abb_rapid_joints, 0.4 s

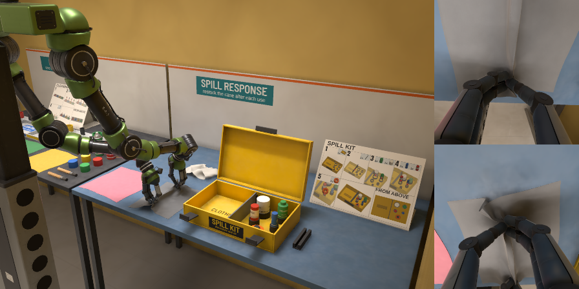R joints 10 19 61 39 -88 76, 564 -232 860, 0 0 -100, 0 -100 0, 0, tips 0 -8 145, 12 5 146, -12 4 146. L joints -51 17 63 34 -50 126, 385 -233 860, 0 -4 -100, 0 -100 4, 0, tips 0 7 145, 12 -4 146, -12 -5 147. Torso joints 782. Base. Camera -718 -1299 1736, 78 51 -38, 54 -84 -1
T_ROB_R: MoveAbsJ [9.6,19.1,60.7,39.5,-88.4,75.8], vmax, fine, tool0;
T_ROB_R: g_MoveTo 0.0;
T_ROB_R: Set_thumb [0.0,-7.8,144.7];
T_ROB_R: Set_index [11.5,4.5,145.8];
T_ROB_R: Set_middle [-11.5,3.8,146.1];
T_ROB_L: MoveAbsJ [-50.9,17.4,62.6,33.8,-49.6,125.5], vmax, fine, tool0;
T_ROB_L: g_MoveTo 0.0;
T_ROB_L: Set_thumb [0.0,7.1,145.2];
T_ROB_L: Set_index [11.5,-4.4,146.2];
T_ROB_L: Set_middle [-11.5,-4.5,146.5];
Set_torso [781.8];
Set_base [0.0,0.0,0.0];

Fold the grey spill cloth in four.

T_ROB_R: MoveAbsJ [9.6,19.0,61.4,39.5,-88.8,76.2], vmax, fine, tool0;
T_ROB_R: g_MoveTo 0.5;
T_ROB_R: Set_thumb [0.0,11.9,134.1];
T_ROB_R: Set_index [11.5,-10.8,138.2];
T_ROB_R: Set_middle [-11.5,-11.9,138.4];
T_ROB_L: MoveAbsJ [-50.8,17.1,63.5,34.3,-49.9,125.3], vmax, fine, tool0;
T_ROB_L: Set_thumb [0.0,-14.6,133.3];
T_ROB_L: Set_index [11.5,11.7,138.0];
T_ROB_L: Set_middle [-11.5,12.2,137.5];
Set_base [0.0,0.1,0.0];
